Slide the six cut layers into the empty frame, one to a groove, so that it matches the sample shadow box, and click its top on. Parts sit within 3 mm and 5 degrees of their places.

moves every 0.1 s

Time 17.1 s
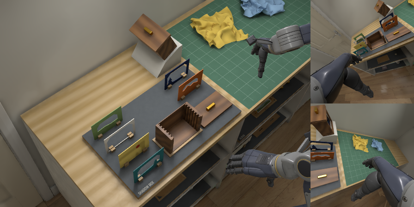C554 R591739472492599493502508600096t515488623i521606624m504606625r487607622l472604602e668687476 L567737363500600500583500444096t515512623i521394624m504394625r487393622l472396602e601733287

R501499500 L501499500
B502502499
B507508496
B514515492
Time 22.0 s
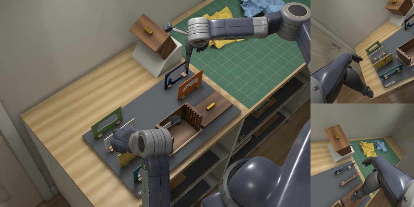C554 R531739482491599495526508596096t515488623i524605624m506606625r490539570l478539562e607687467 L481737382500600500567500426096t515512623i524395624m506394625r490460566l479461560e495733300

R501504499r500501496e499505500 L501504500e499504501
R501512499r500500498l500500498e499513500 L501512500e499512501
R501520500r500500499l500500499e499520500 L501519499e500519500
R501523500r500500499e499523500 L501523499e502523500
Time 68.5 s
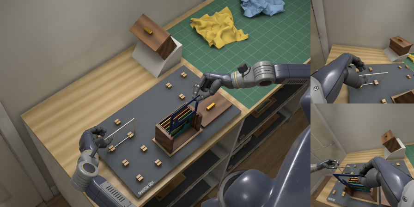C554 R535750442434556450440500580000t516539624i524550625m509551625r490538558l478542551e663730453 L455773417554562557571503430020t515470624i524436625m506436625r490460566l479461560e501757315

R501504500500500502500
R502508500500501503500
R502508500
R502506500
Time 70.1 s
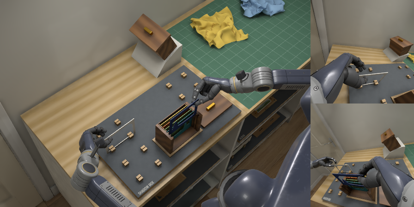C554 R535756442434558453441498580000t516539624i524551625m509551625r490538558l478542551e663735450 L455773417554562557571503430020t515470624i524436625m506436625r490460566l479461560e501757315

R501522499
R501526499501500500500
R501526500
R501521500
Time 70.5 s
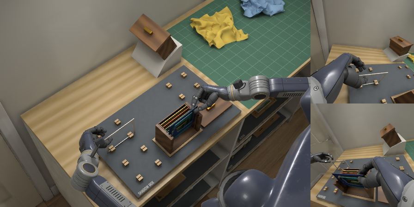C554 R535768442434559453441497580000t516539624i524551625m509551625r490538558l478542551e664740446 L455773416554562557571503430020t515470624i524436625m506436625r490460566l479461560e501757315

R501515499
R501508499
hold
hold
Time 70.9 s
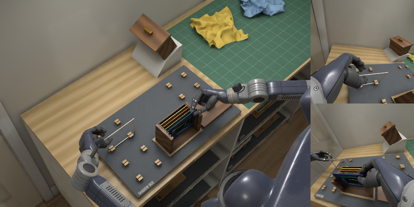C554 R535771441434559453441497580000t516539624i524551625m509551625r490538558l478542551e664742444 L455773416554562557571503430020t515470624i524436625m506436625r490460566l479461560e501757315

hold
R501500500t501512496i499495498m498494497 L501508500t500496500i500505500m500504500
Rt500501500i500499500m500499500 L501517500
R501501500t500499500i500502500m500502500 L501517500i500505500m500504500
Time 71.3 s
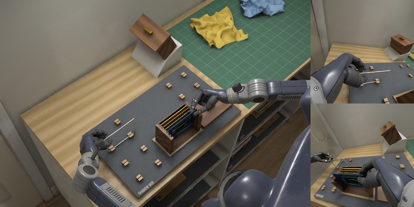C554 R535771442434559453441497581000t516538625i524551626m509552626r490538558l478542551e663742444 L455778417554562557571503430013t515467624i524440625m506439625r490460566l479461560e502758315

Rt500498500i500503500m501503500 L501513499t500497500i500505500m500504500
Rt500497499i500504499m500504499 L501506499t500497500i500505500m500504500
R501497499t500492500i500509500m500510500r500500502l500499501 Li500505500m500504500
R502488500t499486500i500515500m500515500r500501505l500500503 Lt500497500i500506500m500505500
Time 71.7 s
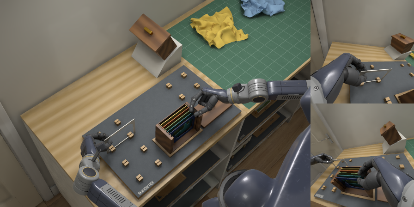C554 R535771442434559453441498581011t516533624i524558625m509559625r490538559l478541552e664742444 L455780417554562557571503430005t515464624i524445626m506444625r490460566l479461560e503759316

R503480502501500498500t499491500m499512500r500501504l500499504e500485512 Lt500497501i500505500
R509481508505499494500m498507500r500500503e502473519 Lt500497500m500505500
R515488516508499491500r500500502l501497504e504465520 Lt500496500
R518493520510499489500m498500500l501498503 Lt500495498i499504498m500502499l500500499
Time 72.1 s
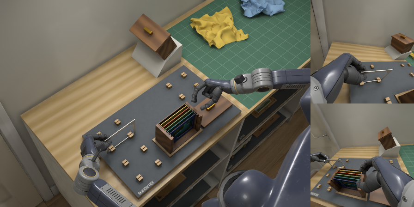C554 R540765447441569458440497580028t515526624i524568625m507569625r490538563l479539557e665732451 L455780417554562557571503430000t515463625i524448626m507448626r490460566l479461560e503759316

R519497520510499488500m499500500l501499503 Lt501487495i498508497m499505497r500500498l500500498
R519499520510498488500r500501501 Lt502479491i497511495m499508495r500500497l501500497
R519499520511498488500r500501501l500500502 Lt502478491i497511495m499509495
R518499520511499488500r500501501e499465509 Li496512495r500500497l501499497
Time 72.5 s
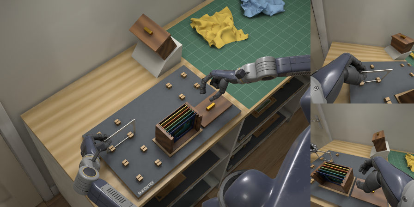C554 R549765457456585470437496578028t515525624i524568625m506568625r490539565l479539559e667716456 L455780417554562557571503430000t515461624i525450625m506449624r490460563l479461557e503759316

R518501520511499488500r500501501 Lr500500497
R517509518509499489500r500501501 Ll500500498
R514518514507499491500 Lr500500497l500500498
R508525508505499495500
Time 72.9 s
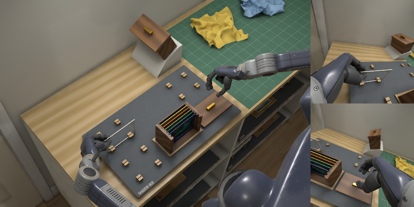C554 R556769464470593479436496576028t515525624i524568625m506568625r490540566l479539560e666707458 L455780417554562557571503430000t515461624i523450626m506449624r490460560l479461555e503759316

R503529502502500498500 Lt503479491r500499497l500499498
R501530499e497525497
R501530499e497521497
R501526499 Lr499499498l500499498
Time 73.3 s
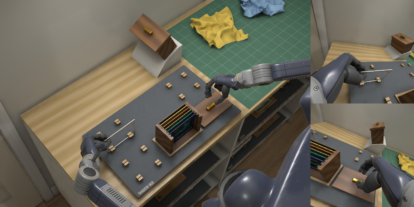C554 R557784465471594481435496576028t515525624i524568625m506568625r490540566l479539560e665717457 L455780417554562557571503430000t515461624i523450626m506449624r491459558l479460553e503759316

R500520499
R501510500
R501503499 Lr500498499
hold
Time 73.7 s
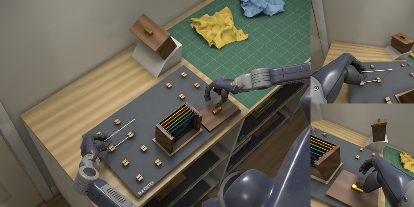C554 R557788465471594481436496576028t515525624i524568625m506568625r490540566l479539560e665721455 L455780417554562557571503430000t515461624i523450626m506449624r490458556l478459551e503759316

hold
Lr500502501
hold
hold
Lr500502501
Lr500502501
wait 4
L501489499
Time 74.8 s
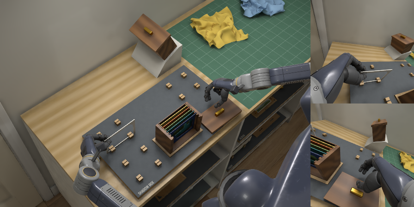C554 R557788465471594481436496576028t515525624i524568625m506568625r490540566l479539560e665721455 L455780417554562557571503430000t515461624i523450626m506449624r490461558l478459551e503759316

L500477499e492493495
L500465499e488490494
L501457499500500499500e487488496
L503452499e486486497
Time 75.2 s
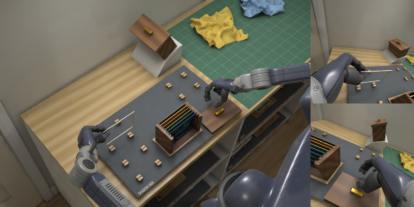C554 R557788465471594481436496576028t515525624i524568625m506568625r490540566l479539560e665721455 L455764416554561558572503430000t515461624i523450626m506449624r490461558l478459551e498756314

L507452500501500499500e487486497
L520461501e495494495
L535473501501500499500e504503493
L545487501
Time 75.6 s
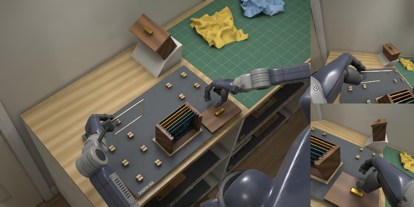C554 R557788465471594481436496576028t515525624i524568625m506568625r490540566l479539560e665722455 L466749417554560558572503431000t515461624i523450626m506449624r490461558l478459551e496753311

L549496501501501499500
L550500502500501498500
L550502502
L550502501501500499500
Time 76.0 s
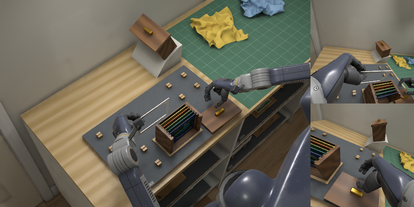C554 R557788465471594481436496576028t515525624i524568625m506568625r490540566l479539560e665721455 L488749418556559558572501430000t515461624i523450626m506449624r490461558l478459551e506761310

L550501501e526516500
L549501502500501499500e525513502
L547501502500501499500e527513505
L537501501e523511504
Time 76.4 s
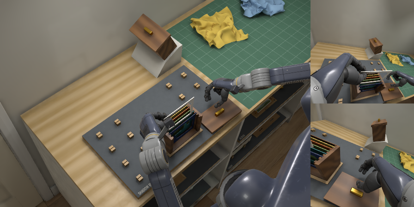C554 R557788465471594481436496576028t515525624i524568625m506568625r490540566l479539560e665721455 L509750419556558559572501430000t515461624i523450626m506449624r490461558l478459551e519768311

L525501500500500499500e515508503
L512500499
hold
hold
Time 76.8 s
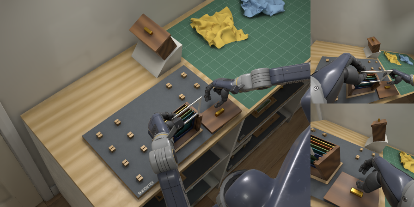C554 R557788465471594481436496576028t515525624i524568625m506568625r490540566l479539560e665721455 L514750419557557559572501430000t515461624i523450626m506449624r490461558l478459551e524770311

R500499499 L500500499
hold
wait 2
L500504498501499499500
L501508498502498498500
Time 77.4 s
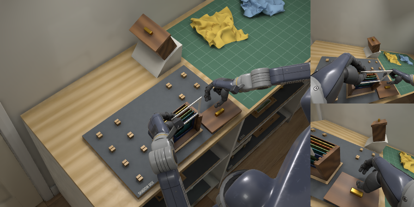C554 R557788465471594481436496576028t515525624i524568625m506568625r490540566l479539560e665721455 L514751419557557559572500431000t515461624i523450626m506449624r490461558l478459551e525771311

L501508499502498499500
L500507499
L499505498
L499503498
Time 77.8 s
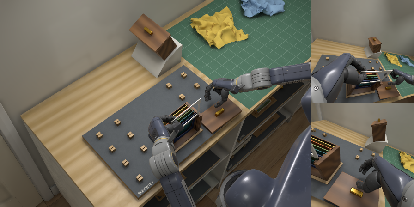C554 R557788465471594481436496576028t515525624i524568625m506568625r490540566l479539560e665721455 L514754419556555561573501432000t515461624i523450626m506449624r490461558l478459551e533773312

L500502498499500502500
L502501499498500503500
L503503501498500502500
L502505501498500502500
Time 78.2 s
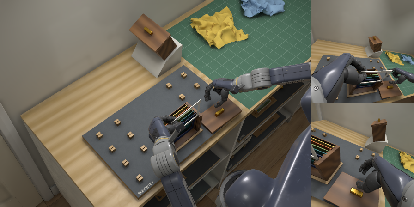C554 R557788465471594481436496576028t515525624i524568625m506568625r490540566l479539560e665721455 L514755419555558560573501432000t515461624i523450626m506449624r490461558l478459551e533773313

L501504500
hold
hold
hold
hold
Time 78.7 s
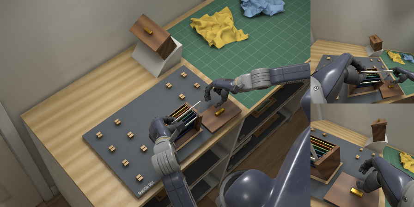C554 R557788465471594481436496576028t515525624i524568625m506568625r490540566l479539560e665721455 L514756419554560559573502432000t515461624i523450626m506449624r490461558l478459551e533773313

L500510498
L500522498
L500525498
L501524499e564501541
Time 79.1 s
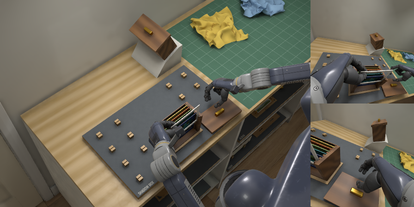C554 R557788465471594481436496576028t515525624i524568625m506568625r490540566l479539560e665721455 L514764419554559560573502432000t515461624i523450626m506449624r490461558l478459551e548775318

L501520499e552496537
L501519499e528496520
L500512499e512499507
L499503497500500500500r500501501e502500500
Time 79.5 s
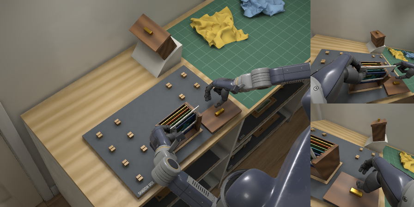C554 R557789465471594481436496576028t515525624i524568625m506568625r490540566l479539560e665721455 L515771420554559560573502432000t516455622i523452625m506451623r490461558l478459551e563774329

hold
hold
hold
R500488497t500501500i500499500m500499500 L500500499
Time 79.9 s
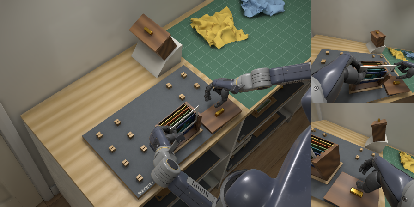C554 R557788465471594481436496576028t515525624i524568625m506568625r490540566l479539560e665721455 L515771419554559560573502432000t515455622i523451625m506451623r490462558l478459551e563774329

R499474494i499499500
R499463492t501509498i499496499m500496498r500500499l500500498
R498456490t500501500i499500500m500499500r499500500l500501500e500470507
R495454487498500502500t501508498i500496499m500496499r500500499l500500499e499469506
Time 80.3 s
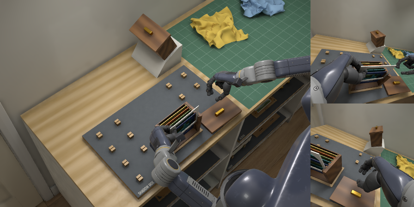C554 R556773463471594481436496577020t515531623i523566625m506566624r490540565l479539559e666712457 L515771420554559560573502432000t515455622i523451625m506451623r490462558l478459551e563774329

R492457483496500504500t500498501i500499501m500499501r500500501l500500501e498476504
R486466478493500507500t500503500i500498500m500499500r501500500e497492503
R480477473491501510500t501510498i499495499m500495499r500500498l501501498e494512502
R477486472489501512500t500501500i500499500m500499500r499500500l501500500e493526500
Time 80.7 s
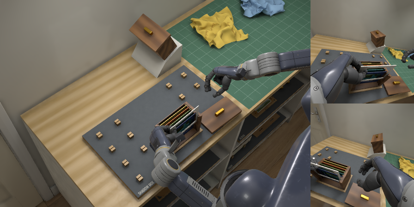C554 R550758453461588472437496577016t516533623i523564625m506564624r490540565l479539559e664708459 L515771419554559560573502432000t515455622i523451625m506451623r490462558l478459551e563774329

R477493473489501513500t500507498i500495499m500495499r500500498l500500498e493532498
R478496473489501513500t499492502i501503501m500503501r500500502l500500501
R479496474489501512500l500500501
R484497480492501509500
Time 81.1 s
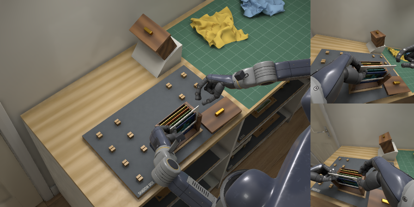C554 R539755441445573459439498579016t515532624i524563625m506563625r490540566l479539559e661724457 L515771420554559560573502432000t515455622i523451625m506451623r490462558l478459551e563774329

R489498486495500506500
R495498492
R499499497
hold
hold
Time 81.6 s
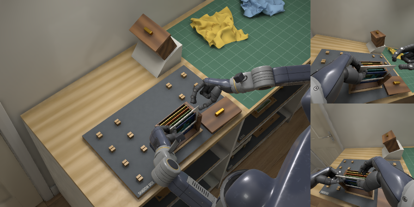C554 R536754438441568456439498579020t515529624i524565625m506565625r490540566l479539560e659729456 L515771419554559560573502432000t515455622i523451625m506451623r490462558l478459551e563774329

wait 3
R499500498
hold
R499500498
hold
hold
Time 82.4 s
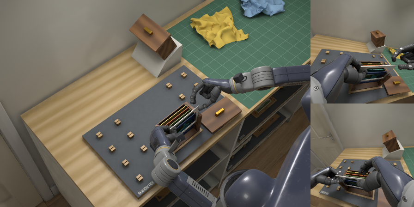C554 R536755438441568456439498579020t515529624i524565625m506565625r490540566l479539560e659730456 L515771419554559560573502432000t515455622i523451625m506451623r490462558l478459551e563774329

R500508498500501500500t500504500i500496500m500496500
R499516497t500505500i500495500
R499516497t500505500i500495500m500496500
R500512498501500499500t500504500i500495500m500495500e500505497
